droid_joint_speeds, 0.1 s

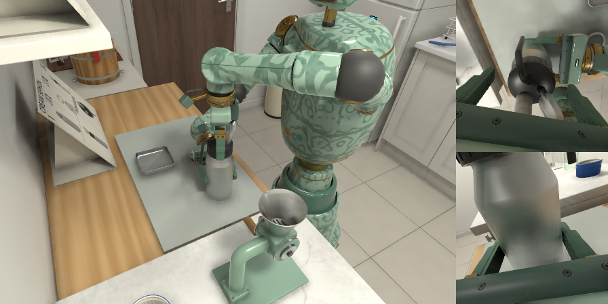R joints 53 -2 -60 69 -88 47 -82, 473 225 75, -5 98 -18, 100 5 0, 78. L joints -42 139 55 106 -91 92 -168, 473 221 206, 0 1 -100, -23 -97 -1, 110. Torso joints 302. Base. Camera 632 846 694, -22 -74 -63, -97 26 3

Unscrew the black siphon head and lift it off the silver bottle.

[0.00, 0.00, 0.00, 0.00, 0.00, 0.00, 0.00, 0.38, -0.02, 0.01, -0.01, -0.02, 0.00, -0.01, -0.02, 0.36, 0.000, 0.000, 0.000, 0.00]
